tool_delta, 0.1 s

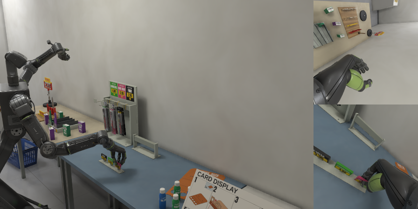R -244 810 1682, 1 100 0, 75 -1 66, 4, tips 15 34 125, 21 52 126, 4 54 125, -13 53 122, -28 51 109. L -749 216 2529, 32 -15 94, 48 -83 -29, 28, tips 15 -25 124, 21 -68 125, 4 -68 125, -13 -69 121, -27 -70 110. Base. Camera 863, 0 26 97, 100 1 0

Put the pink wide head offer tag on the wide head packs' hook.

R500499500500500500496t501516495i499491497m500498499r501498499l500498500 L500500500500500500499t500500500i500499500m500500500l500500500 B500500500
